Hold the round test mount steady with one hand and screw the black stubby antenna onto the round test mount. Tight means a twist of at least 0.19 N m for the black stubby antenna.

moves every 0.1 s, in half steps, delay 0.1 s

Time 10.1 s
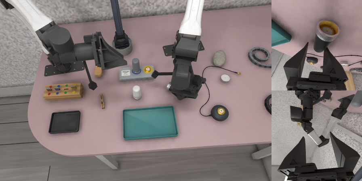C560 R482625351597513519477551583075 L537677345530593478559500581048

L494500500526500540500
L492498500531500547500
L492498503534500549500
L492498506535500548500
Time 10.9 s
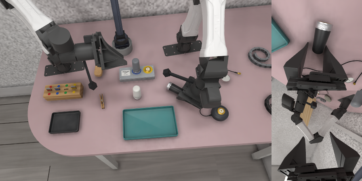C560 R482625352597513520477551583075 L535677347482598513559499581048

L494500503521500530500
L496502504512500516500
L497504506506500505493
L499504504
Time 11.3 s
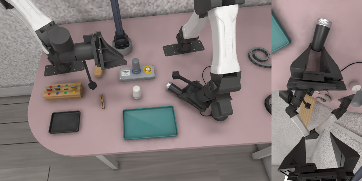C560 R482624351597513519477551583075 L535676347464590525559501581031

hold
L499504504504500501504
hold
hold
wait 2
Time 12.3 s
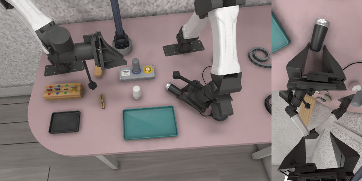C560 R482624351597513519477551583075 L535676347463589526559501581042

L496504504503502500500
L492502509503508500500
L491500513503512500500
L485498516503514500500
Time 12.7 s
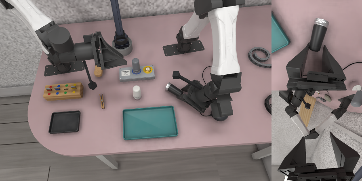C560 R482624351597513519477551583075 L534676347464590526560501580042

L488498513501512501500
hold
L497500506
hold
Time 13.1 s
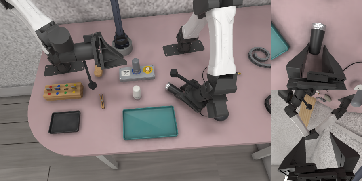C560 R482624351597513519477551583075 L532676349465589529565501576042

L499500504503502500486
hold
L499498504
L499500504500502500492
hold
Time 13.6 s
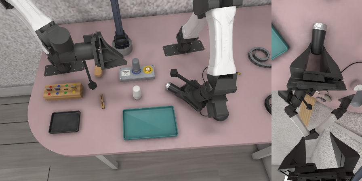C560 R482624351597513519477551583075 L532676349465589529565500576032

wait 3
L501488501499502486500
L506474500498502469500
L511460497496500453500
L517452491492498444500
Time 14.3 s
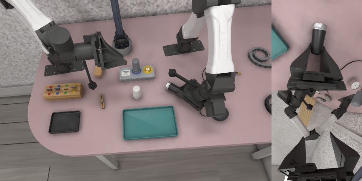C560 R482625351597513519477551583075 L533675349472592529565495576031

L521450489487498437500
L522452488485498433500
L523458486481496432500
L525464485475496432500
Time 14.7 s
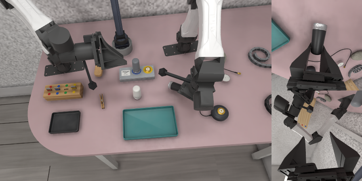C560 R482625351597513519477551583075 L536668347507597523560477577031

L529470483470496435500
L531476477463496437500
L536482476457496440500
L536486476453496444500
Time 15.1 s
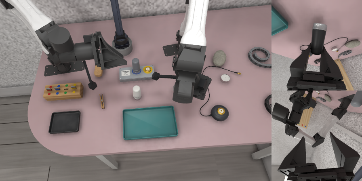C560 R482625351597513519477551583075 L541663344544589508546469583031

L536488476448498447500
L534490474445500450500
L530494476447500457500
L526498480453502466500
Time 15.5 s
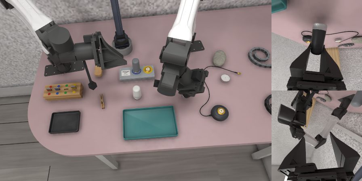C560 R482625351597513519477551583075 L547662340570570486537482591031

L520504483462502474500
L514508488472502480500
L508512491
L506512497
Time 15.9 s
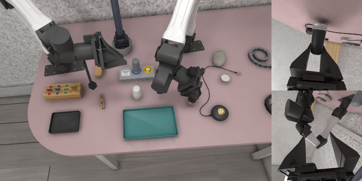C560 R482625351597513519477551583075 L550663337580552471536497593031

L501510499496500496500
hold
hold
hold
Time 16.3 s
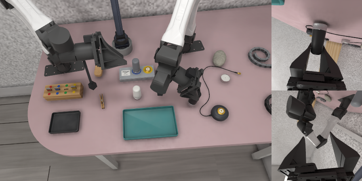C560 R482625351597513519477551583075 L551665336581550469536500593031

L504500498
L504502498500500497529
L500502497
hold
L503502497497500497500
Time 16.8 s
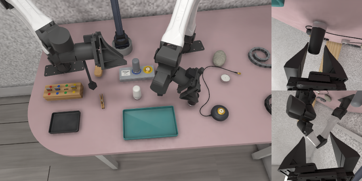C560 R482625351597513519477551583075 L551666336581550469536499593059

hold
hold
L501500501500500500500
L501502501502496504500
L496504502504492514500
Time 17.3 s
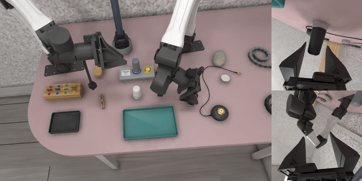C560 R482625351597513519477551583075 L551666336582549469535500594060

L496506502507482531500
L494508500509474546500
L493510502511468556500
R499502501 L490508502510466560500
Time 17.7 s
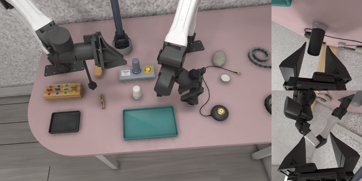C560 R482625351597513519477551583075 L551667337576562478527500596060

L490508502507466563500
L489506501505466563500
L490504502503470559500
L492502500503474551500
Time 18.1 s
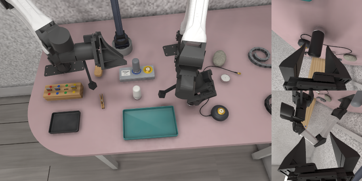C560 R482625351597513519477551583075 L549669337551586496506501600060

L494498500502484534500
L497496497
hold
hold
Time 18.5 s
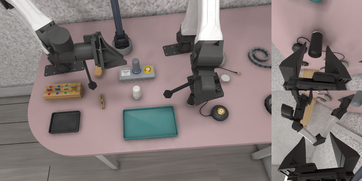C560 R482625352597513519477551583075 L548670337530595502495500600060

L496506496501500501490
L491512495503500503469
L494512495
hold
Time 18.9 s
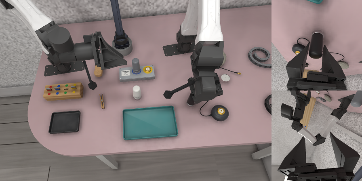C560 R482625351597513519477551583075 L547670337529596502495499600032

L496508499503500500493
hold
L496508499
hold
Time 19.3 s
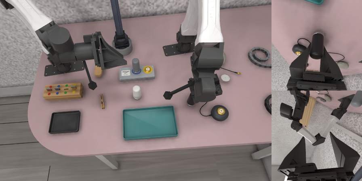C560 R482625351597513519477551583075 L547670337530595503495499600032

hold
L501488496501490501500
L510468492500482503500
L520452483499472501500
L538448475499466501500
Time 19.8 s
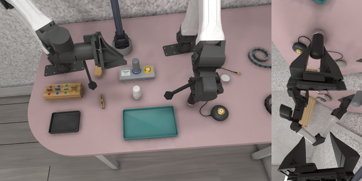C560 R482625351597513519477551583075 L548667336529596505489498599032

L558450466499460499500
L572458460499458499500
L580474456497458500500
L583490456497460500500
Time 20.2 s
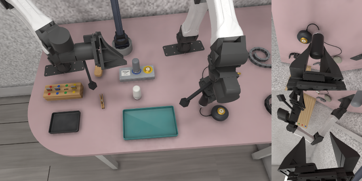C560 R482625351597513519477551583075 L558660330527596511466499594032

L577498459499464499500
L565502464500470500500
L540502477
L521500489
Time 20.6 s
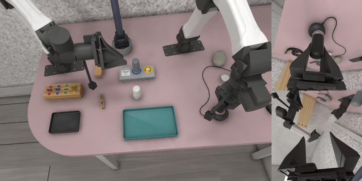C560 R482625352597513519477551583075 L570659324525596516448499585032

hold
hold
L506502505
L512506514
